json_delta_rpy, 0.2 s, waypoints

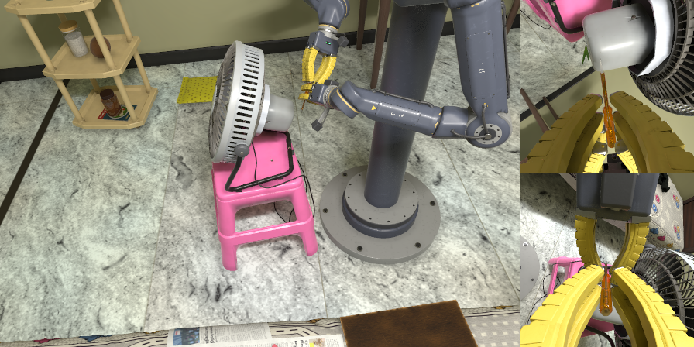R 311 35 801, 35 64 -68, 83 13 55, 9. L 331 46 767, 44 -77 -46, 82 14 55, 10. Camera 424 1111 1589, 6 -67 -74, -100 2 -10

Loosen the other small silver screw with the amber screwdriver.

{"right": {"position": {"x": -0.3, "y": 1.1, "z": 1.0}, "rotation": {"roll": 0.1, "pitch": 0.0, "yaw": 0.0}, "grip": 0.31}, "left": {"position": {"x": 0.2, "y": -0.7, "z": -0.7}, "rotation": {"roll": 0.2, "pitch": 0.0, "yaw": 0.1}, "grip": 0.00}}
